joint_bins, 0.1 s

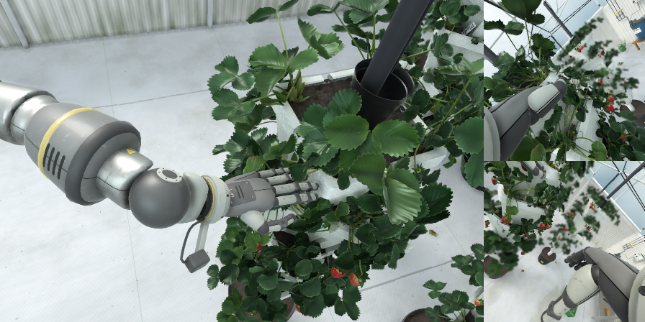R joints 147 40 -96 109 -82 89 -111, 495 -100 128, 0 0 -100, 100 0 0, 81, tips 13 -10 103, 18 89 104, 3 90 105, -11 90 102, -24 88 86. L joints -26 146 55 97 80 -56 69, 657 139 132, 37 2 -93, -93 -4 -37, 36, tips 46 -76 57, 23 -121 81, 6 -129 85, -15 -122 81, -32 -104 71. Torso joints 258. Camera 504 -72 644, 23 52 -82, 95 -29 9

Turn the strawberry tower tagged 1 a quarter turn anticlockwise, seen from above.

128 128 128 128 128 128 128 255 128 128 128 128 128 128 128 128 128 128 128 128 128 128 128 126 123 136 135 124 120 131 111 128 128 128 128 128 128 127 128 128 128 128 128 128 128 128 128
